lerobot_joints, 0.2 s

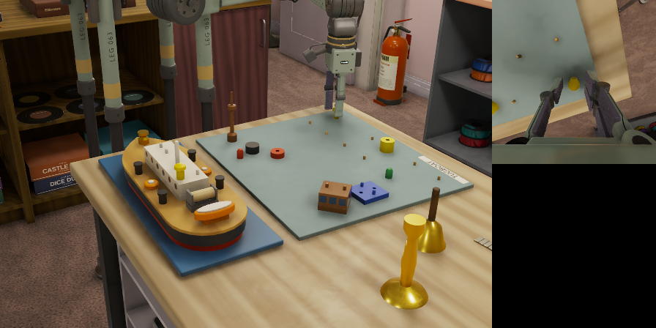R joints -99 91 87 122 88 92 93, 550 254 40, 0 0 -100, -90 44 0, 38. Torso joints 584. Base. Camera 1593 -656 587, -75 47 -46, 53 85 0
{"j1.pos": -99.0, "j2.pos": 90.9, "j3.pos": 86.7, "j4.pos": 121.8, "j5.pos": 87.6, "j6.pos": 92.3, "j7.pos": 93.1, "grip.pos": 32, "t1.pos": 584.3, "forward.pos": 0.0, "left.pos": 0.0, "turn_left.pos": 0.0}

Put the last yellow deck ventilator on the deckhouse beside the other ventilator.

{"j1.pos": -99.0, "j2.pos": 90.9, "j3.pos": 86.7, "j4.pos": 121.8, "j5.pos": 87.6, "j6.pos": 92.3, "j7.pos": 93.1, "grip.pos": 9, "t1.pos": 584.3, "forward.pos": 0.2, "left.pos": -0.1, "turn_left.pos": 0.0}
